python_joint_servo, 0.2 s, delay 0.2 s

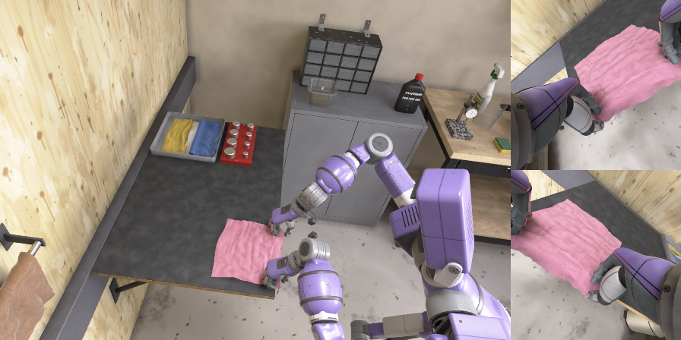R joints -16 129 46 112 83 -55 61, 540 -217 917, -15 0 -99, 99 -1 -15, 15, tips 15 32 125, 21 61 125, 4 62 126, -12 63 122. L joints 119 18 -77 99 60 -96 76, 540 -28 917, -15 0 -99, -99 1 15, 14, tips 15 -32 124, 21 -61 125, 4 -62 125, -13 -63 122. Torso joints 318. Base. Camera 648 592 1980, 2 -73 -69, -99 -11 9
right.servo_j([-0.279, 2.259, 0.799, 1.955, 1.455, -0.959, 1.065])
right.gripper.move(0.015)
right.move_thumb(0.015, 0.032, 0.125)
right.move_index(0.021, 0.061, 0.125)
right.move_middle(0.004, 0.062, 0.126)
right.move_ring(-0.012, 0.063, 0.122)
left.servo_j([2.084, 0.310, -1.347, 1.725, 1.043, -1.673, 1.319])
left.gripper.move(0.014)
left.move_thumb(0.015, -0.032, 0.124)
left.move_index(0.021, -0.061, 0.125)
left.move_middle(0.004, -0.062, 0.125)
left.move_ring(-0.013, -0.063, 0.122)
torso.move(0.318)
base.move(0.000, 0.000, 0.000)

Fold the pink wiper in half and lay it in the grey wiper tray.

right.servo_j([-0.239, 2.239, 0.799, 1.992, 1.432, -0.973, 1.087])
right.move_thumb(0.015, 0.031, 0.124)
right.move_middle(0.004, 0.060, 0.126)
left.servo_j([2.103, 0.314, -1.342, 1.763, 1.029, -1.695, 1.340])
left.gripper.move(0.013)
left.move_thumb(0.015, -0.031, 0.124)
left.move_index(0.021, -0.060, 0.125)
left.move_middle(0.004, -0.062, 0.126)
